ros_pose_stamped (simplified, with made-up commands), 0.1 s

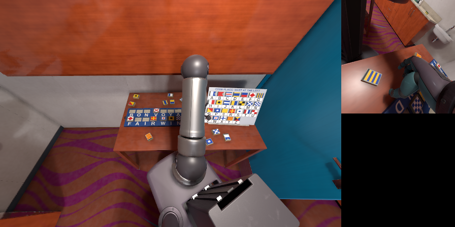R 305 -187 76, -6 0 -100, -9 100 0, 46, tips 15 5 124, 15 88 126, 6 44 74, -10 40 66, -21 39 60. Base. Camera 6 117 831, 52 -29 -81, -48 -88 0
pose: {position: {x: 0.3045, y: -0.1874, z: 0.0760}, orientation: {x: 0.044, y: -0.999, z: -0.001, w: 0.030}}
gripper: {position: 0.0461}
thumb: {thumb_x: 0.0150, thumb_y: 0.0049, thumb_z: 0.1243}
index: {index_x: 0.0149, index_y: 0.0882, index_z: 0.1255}
middle: {middle_x: 0.0062, middle_y: 0.0437, middle_z: 0.0741}
ring: {ring_x: -0.0098, ring_y: 0.0399, ring_z: 0.0663}
little: {little_x: -0.0210, little_y: 0.0387, little_z: 0.0597}
base: {forward: 0.0000, left: 0.0000, turn_left: 0.000}

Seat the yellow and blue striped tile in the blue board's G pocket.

pose: {position: {x: 0.2508, y: -0.2073, z: 0.0615}, orientation: {x: 0.096, y: -0.995, z: -0.003, w: 0.003}}
gripper: {position: 0.0462}
thumb: {thumb_x: 0.0150, thumb_y: 0.0050, thumb_z: 0.1243}
middle: {middle_x: 0.0062, middle_y: 0.0438, middle_z: 0.0742}
ring: {ring_x: -0.0098, ring_y: 0.0399, ring_z: 0.0662}
little: {little_x: -0.0208, little_y: 0.0386, little_z: 0.0598}
